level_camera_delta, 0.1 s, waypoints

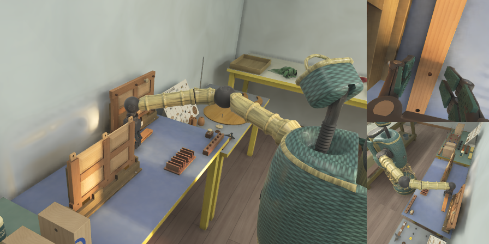R -205 961 1551, 0 100 0, 92 0 -38, 60. Base. Camera 995, 4 46 89, 100 -8 0

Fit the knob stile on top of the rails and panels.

R500509500500500501500 B499500500
